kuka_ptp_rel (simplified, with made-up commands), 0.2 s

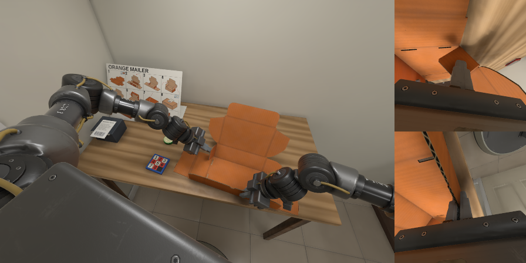R joints 68 23 -98 108 -53 -19 68, 406 -21 44, -1 43 -90, -99 -11 -4, 2. L joints 72 49 -107 107 -20 -11 42, 519 181 68, 34 -58 -74, 93 11 34, 0. Torso joints 795. Base. Head 27 49. Camera 117 37 688, 58 29 -76, 45 -89 0

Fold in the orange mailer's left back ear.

R: PTP_REL {A1 0.08, A2 -0.03, A3 0.03, A4 0.07, A5 -0.10, A6 0.02, A7 0.15}
R: GRIP(0.0)
L: PTP_REL {A1 1.05, A2 -4.60, A3 -0.21, A4 -0.26, A5 -2.33, A6 -4.53, A7 3.76}
